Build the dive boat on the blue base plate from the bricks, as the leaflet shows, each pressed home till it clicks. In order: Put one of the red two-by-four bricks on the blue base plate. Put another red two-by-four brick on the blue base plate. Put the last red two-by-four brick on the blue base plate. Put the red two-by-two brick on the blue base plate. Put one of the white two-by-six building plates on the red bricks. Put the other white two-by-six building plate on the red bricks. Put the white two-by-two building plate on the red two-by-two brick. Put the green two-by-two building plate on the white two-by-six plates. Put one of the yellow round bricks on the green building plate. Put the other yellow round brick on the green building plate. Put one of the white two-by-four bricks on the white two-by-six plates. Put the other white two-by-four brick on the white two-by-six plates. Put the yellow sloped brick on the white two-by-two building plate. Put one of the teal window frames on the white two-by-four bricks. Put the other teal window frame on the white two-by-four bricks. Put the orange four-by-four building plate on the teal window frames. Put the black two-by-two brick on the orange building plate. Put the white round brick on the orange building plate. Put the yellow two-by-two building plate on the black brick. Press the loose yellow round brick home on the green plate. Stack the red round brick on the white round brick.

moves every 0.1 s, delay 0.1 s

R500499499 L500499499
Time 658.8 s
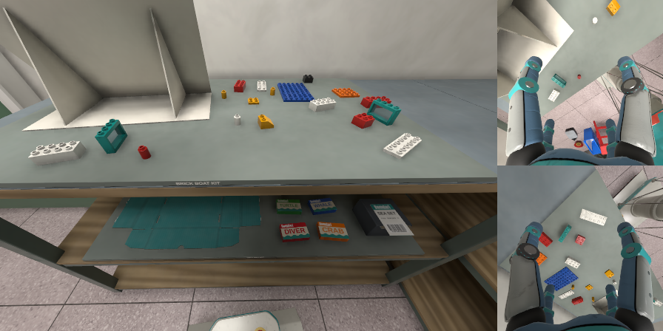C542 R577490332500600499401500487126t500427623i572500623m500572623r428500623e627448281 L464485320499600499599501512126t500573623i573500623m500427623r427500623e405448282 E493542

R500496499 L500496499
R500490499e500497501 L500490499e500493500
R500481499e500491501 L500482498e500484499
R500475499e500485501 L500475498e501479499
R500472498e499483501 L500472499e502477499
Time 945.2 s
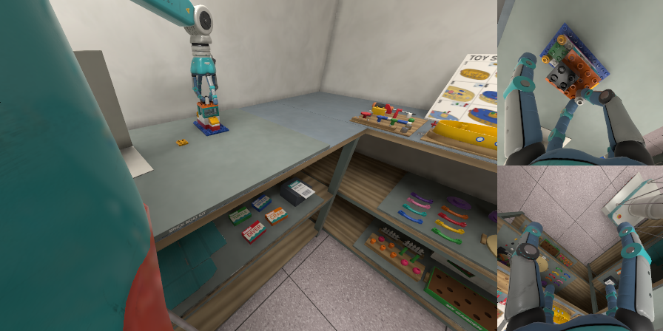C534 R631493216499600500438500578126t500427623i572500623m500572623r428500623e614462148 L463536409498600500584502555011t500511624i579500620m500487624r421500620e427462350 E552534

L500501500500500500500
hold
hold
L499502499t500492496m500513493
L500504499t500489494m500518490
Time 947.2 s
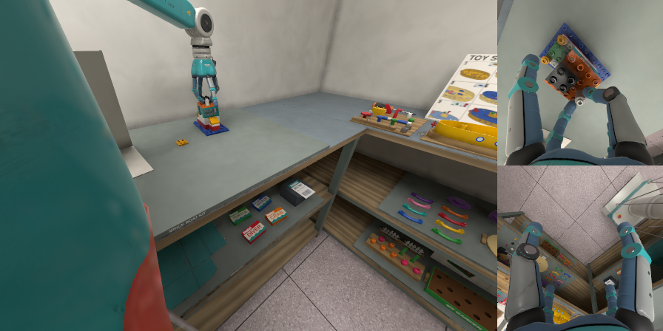C534 R631493216499600500438500578126t500427623i572500623m500572623r428500623e614462148 L463537409498600499584502555021t500516623i580500620m500482623r421500620e427463350 E552534

L500494499i511500492r487500492
L500487499t500501500i509500493r491500494
L499478500r494500495
L498474499t500505500i504500497m500496500
L496481493r499500499
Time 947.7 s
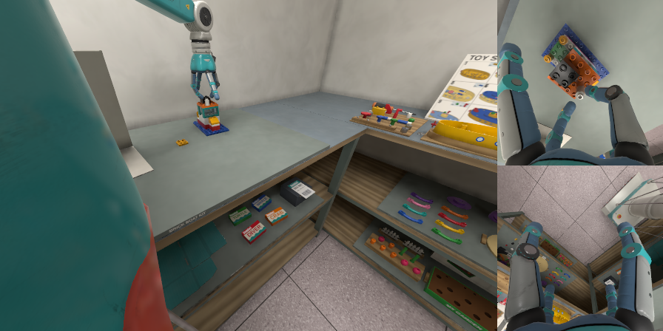C534 R631493216499600500438500578126t500427623i572500623m500572623r428500623e614462148 L463531409498600500584502555023t500519623i594500610m500481623r405500610e426460349 E552534

L493492487500499500500i501500499r498500498
L488507480500498500500t500501500r498500498
L483519473500497499500r497500497
L479527467500496499500
L477531463500496499500r497500497
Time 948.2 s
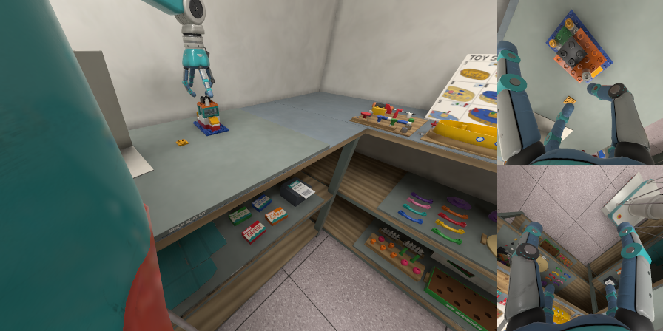C534 R631493216499600500438500578126t500427623i572500623m500572623r428500623e614462148 L457533399498600500582502558031t500523623i596500609m500478623r407500612e415455343 E552534

L477533461500496499500
L477532462500496499500
L480528467500496499500
L483523473r494500495
L488515482500499500500
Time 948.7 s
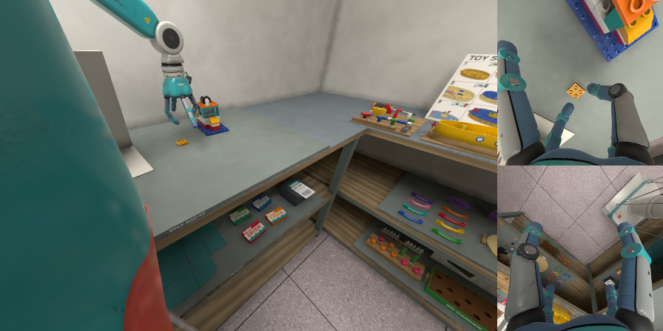C534 R631493216499600500438500578126t500427623i572500623m500572623r428500623e614462149 L446549381500600500577500563032t500523623i596500609m500478623r408500612e407452338 E552534

L493508489500499500500r497500497
L497503494r498500498
hold
Lr498500498
Lr497500497
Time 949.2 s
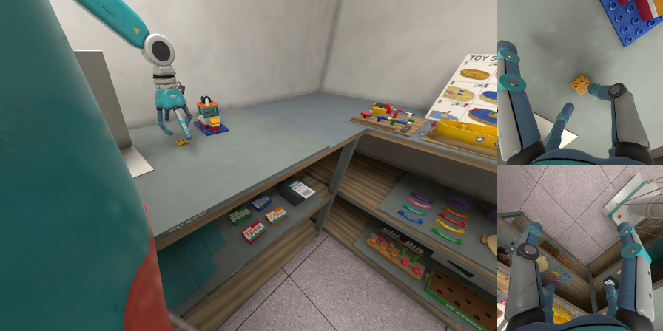C534 R631493216499600500438500578126t500427623i572500623m500572623r428500623e614462149 L443553375500600500576500565032t500523623i596500609m500478623r406500610e406451337 E552534

L500500500
L501503500
L501507500r498500498
L501513500
L500518501
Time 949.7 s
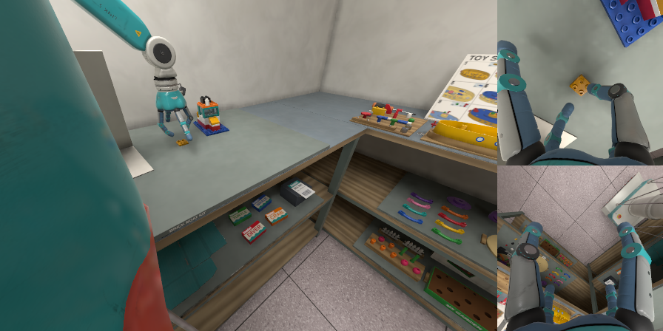C534 R631493216499600500438500578126t500427623i572500623m500572623r428500623e614462149 L443555376500600500576501565032t500523623i596500609m500478623r406500610e406452337 E552534

L500515500
L500510500
Lr498500498
hold
L500499499
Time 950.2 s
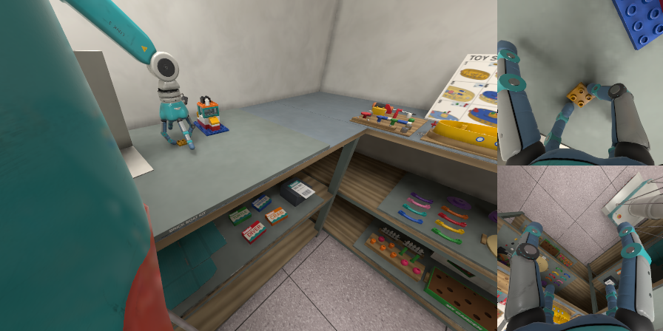C534 R631493216499600500438500578126t500427623i572500623m500572623r428500623e614462148 L443562376500600500576501565032t500523623i596500609m500478623r407500611e408456340 E552534

Lr498500498
hold
L500499500501500499500
Lr498500498
Lr496500496
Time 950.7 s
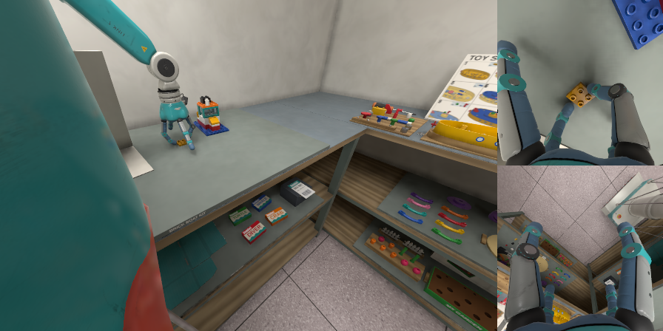C534 R631493216499600500438500578126t500427623i572500623m500572623r428500623e614462148 L444562376500600500576500565032t500523623i596500609m500478623r408500612e408456340 E552534

hold
hold
Lt500495500m500505500
hold
L500499499t500495500
Lt500495500m500505500
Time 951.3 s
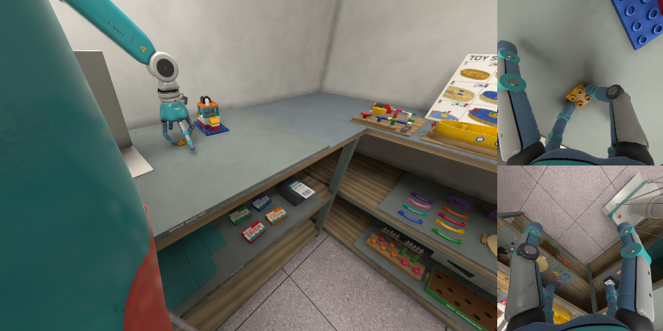C534 R631493216499600500438500578126t500427623i572500623m500572623r428500623e614462149 L444562376500600501576499565025t500519623i596500609m500481623r408500612e408456340 E552534

Lt500498499m500504498
Lt500495497i497500503m500509496r498500499
Li496500504m500508496r501500500
Lt500494498i495500504m500509497r503500502
Lt500494498i495500504m500509496r505500504
Li495500504r506500504
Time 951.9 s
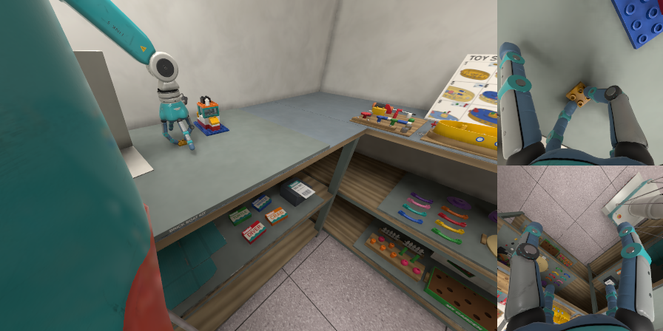C534 R631493216499600500438500578126t500427623i572500623m500572623r428500623e614462149 L444562375500600501576499565019t500516622i593500612m500484622r409500613e408456340 E552534

L499496500i495500504
L499491500i494500504r506500504
L500480500500501500500i496500503r506500503
L501467501
L501457504500502500500i497500502r505500503
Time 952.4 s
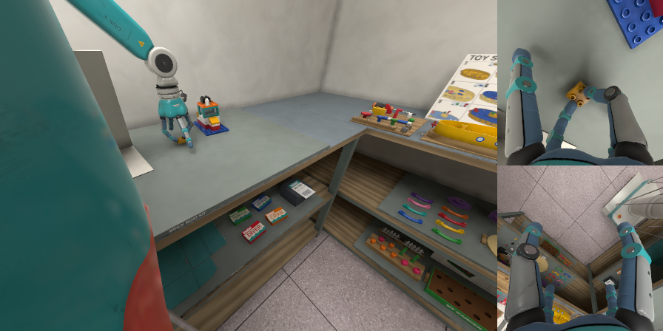C534 R631493216499600500438500578126t500427623i572500623m500572623r428500623e614462148 L444558376500600501577499564018t500516623i585500617m500484622r417500618e407453338 E552534

L503450508500503500500i499500500r505500503
L505451513500503500500
L506458518499502500500i499500500r502500501
L508468523499502500500i496500502
L510476528500503500500i495500503
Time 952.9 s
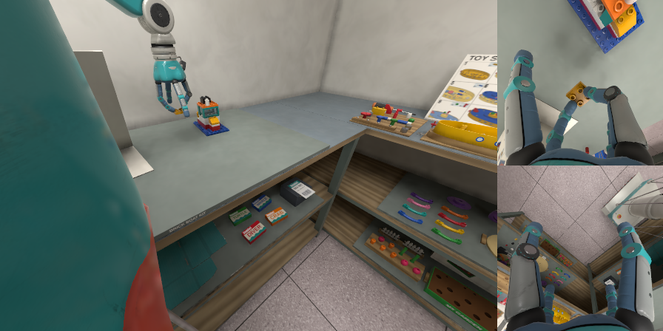C534 R631493216499600500438500578126t500427623i572500623m500572623r428500623e614462149 L446533383500600500580500561018t500516623i583500618m500484622r423500622e404446334 E552534

L513483534500503500500
L515490541500503500500i496500502r501500500
L518495547500503500500e535523528
L518498550500503501500e543526528
L517500546e546524524
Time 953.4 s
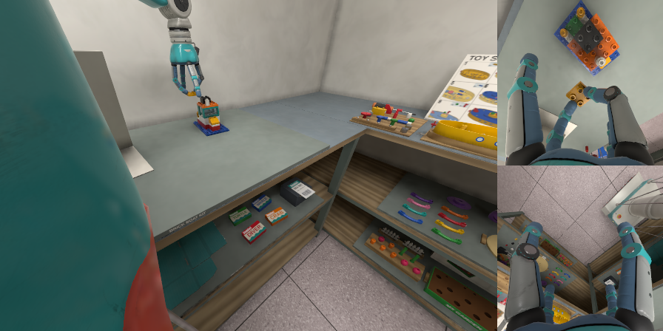C534 R631493216499600500438500578126t500427623i572500623m500572623r428500623e614462148 L453527401501600500583500556018t500516623i577500621m500484622r424500622e415454343 E552534

L512503535500501500500
L506505522
L501509509
L499508502
hold
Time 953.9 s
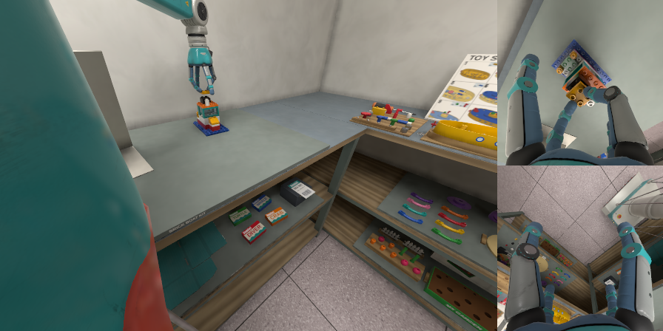C534 R631493216499600500438500578126t500427623i572500623m500572623r428500623e614462148 L460531418500600499584500554018t500516623i577500622m500484622r424500622e433465351 E552534

L499500500501500500500
hold
hold
L498500499501500501500
L497501499
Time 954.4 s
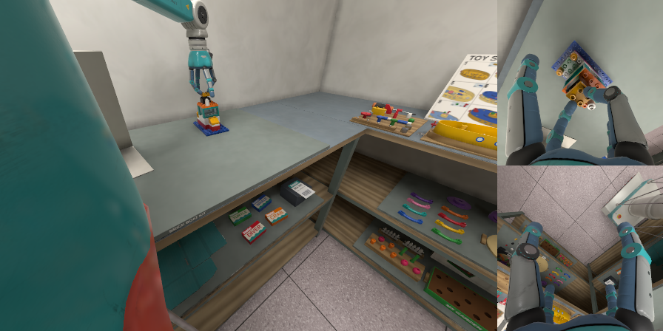C534 R631493216499600500438500578126t500427623i572500623m500572623r428500623e614462148 L459531418500600500584500554018t500516623i577500622m500484622r424500622e432465351 E552534

hold
L499501500
L499501500
L500501500
L499501499
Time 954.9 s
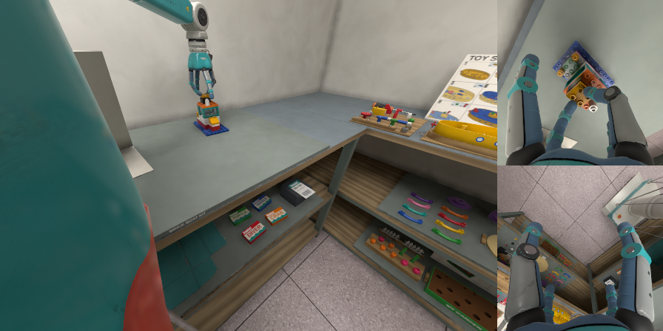C534 R631493216499600500438500578126t500427623i572500623m500572623r428500623e614462148 L459532418499600501584500554018t500516623i577500622m500484622r424500622e432465351 E552534

L499501499
hold
L499501499500500500500
hold
hold
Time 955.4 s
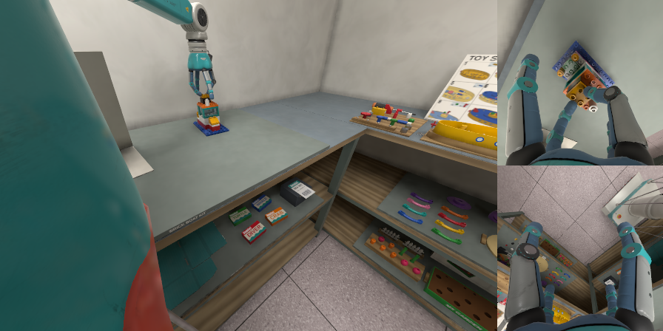C534 R631494216499600500438500578126t500427623i572500623m500572623r428500623e614462149 L459533418500600501584500554018t500516623i577500622m500484622r424500622e431465351 E552534

L500504500t500490495m500514493r499500500
L500507500t500487493m500518490
L499509499i499500500
L499511500m500519490r501500500
hold
hold
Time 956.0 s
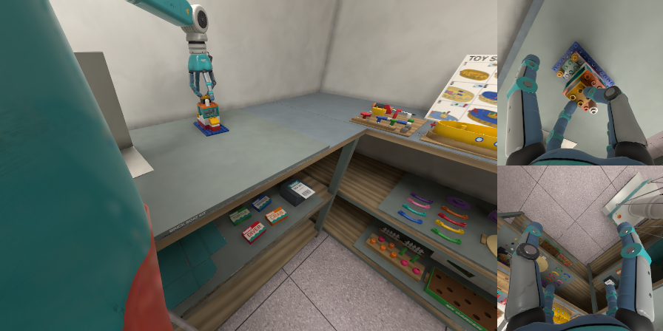C534 R631494216499600500438500578126t500427623i572500623m500572623r428500623e614462149 L459534418500600502584499554018t500516622i576500622m500484622r423500622e432466352 E552534

hold
L499506500
L499504500
L499501499
L499499499
Lt500491495i505500498m500514493r495500498
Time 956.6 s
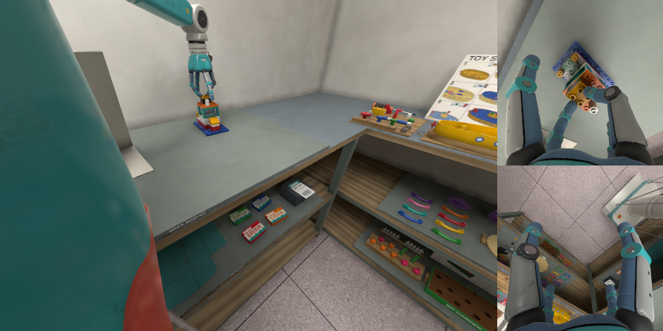C534 R631493216499600500438500578126t500427623i572500623m500572623r428500623e614462148 L459533418500600501584500554018t500516622i576500622m500484622r424500622e431465351 E552534

L499498499t500498499i512500494m500505498r488500494
L499493499t500502500i515500491m500498500r485500491
L498487500t500499500i516500489m500501500r484500489
L494481502501501499500t500495498i508500494m500507497r492500494
L488480504501502497500i500500499m500509496r500500499
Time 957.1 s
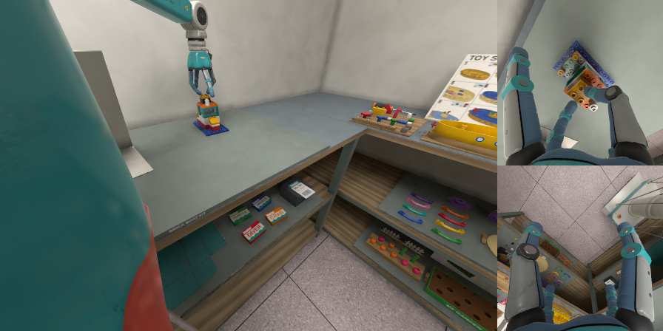C534 R631493216499600500438500578126t500427623i572500623m500572623r428500623e614462148 L458531418499600501584500554018t500517622i590500614m500484622r410500614e431464351 E552534

L479489507502504496500t500497501i503500497m500502501r497500497
L472502509503506495500m500499503
L476520508503507493500t500499502m500498503
L483533505503508492500t500496500m500502501
L491539503503508493500t500495500m500504500
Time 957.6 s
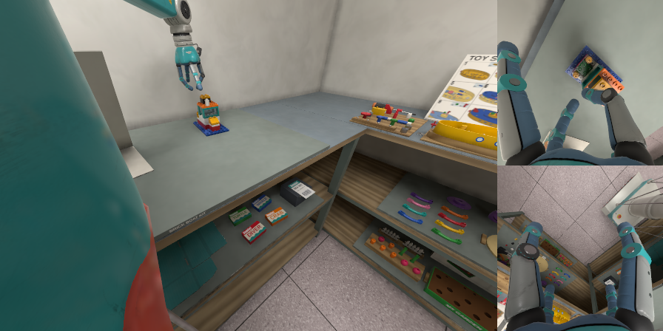C534 R631493216499600500438500578126t500427623i572500623m500572623r428500623e614462149 L448532422510599505588489546009t500512623i596500609m500488623r404500609e426467350 E552534

L496537501503506494500t500495500m500504500
L499527500502503496500t500496500m500505500
L499517499t500495500m500505500
L499507500m500505500
Lt500495497i499500501m500507496r501500501
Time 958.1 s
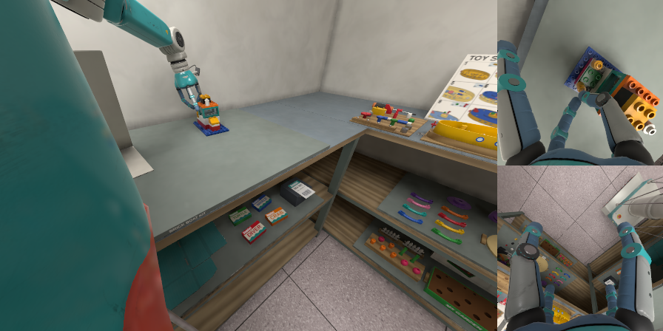C534 R631493216499600500438500578126t500427623i572500623m500572623r428500623e614462148 L446547422518598507590481539000t500505623i596500609m500493623r404500609e426474350 E552534

Lt500494497i496500503m500509495r504500503
L500498499t500495497i496500504m500507496r504500504
Lt500496498i496500504r504500504
hold
L499500499499501499500t500499499i499500501m500503498r501500501
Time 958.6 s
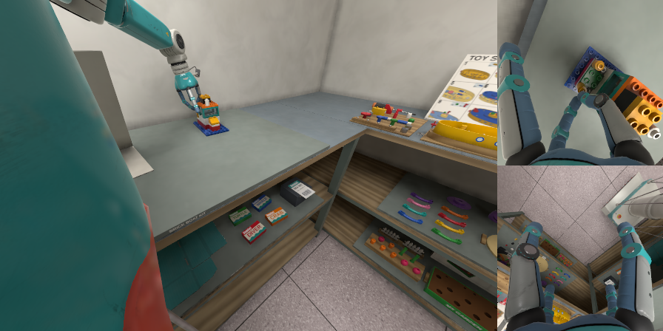C534 R631493216499600500438500578126t500427623i572500623m500572623r428500623e614462148 L446548422518598507590481539000t500504623i593500612m500495623r407500612e426474350 E552534

L498501498t500505499i503500498m500496499r497500498
L497502498t500509500m500492500
L497502498i503500497m500493500r497500497
L498502498i503500497r497500497
L499502499i503500497r497500497
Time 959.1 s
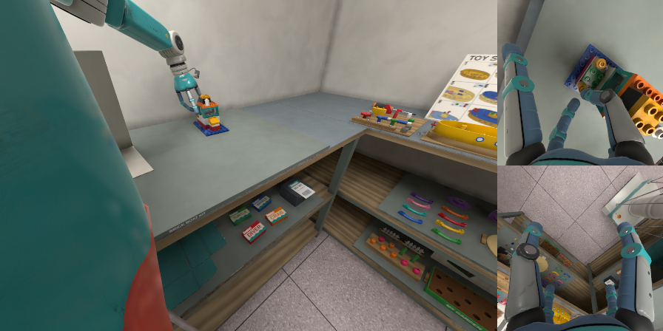C534 R631493216499600500438500578126t500427623i572500623m500572623r428500623e614462148 L446549422519598506590481538009t500512623i593500612m500489623r407500612e426475350 E552534

L499502500499500500500
L499503500
L500502500
L500502499
L500503499
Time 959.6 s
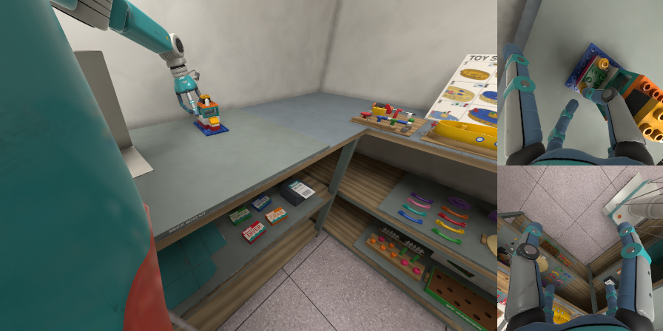C534 R631493216499600500438500578126t500427623i572500623m500572623r428500623e614462149 L446550422519598505590481538012t500513623i592500612m500487623r408500612e427477350 E552534

L499504499
hold
hold
L499502499
L499499499
L499496499
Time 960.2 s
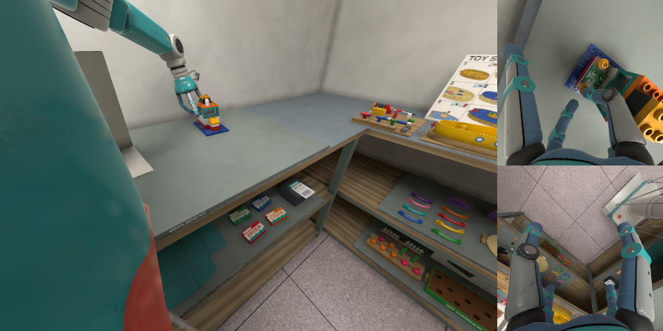C534 R631494216499600500438500578126t500427623i572500623m500572623r428500623e614462149 L446550422519598506590480538013t500513623i592500612m500487623r408500612e427477350 E552534

L500493499
L500489499
L499489499
L499492500
hold
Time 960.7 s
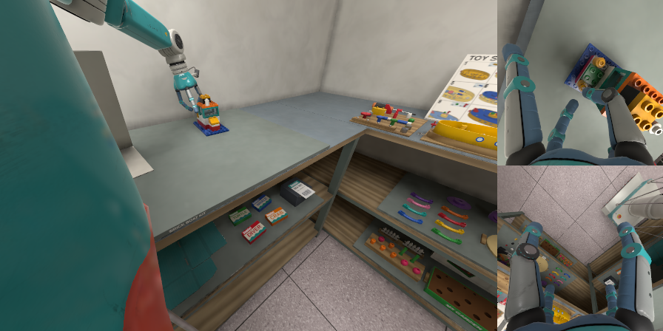C534 R631493216499600500438500578126t500427623i572500623m500572623r428500623e614462149 L445547422518598505590481538013t500513623i592500612m500487623r408500612e426474350 E552534

hold
hold
hold
L499493499t500504500m500496500
L500486499t500507500m500493500
L501474499500500501500t500506500
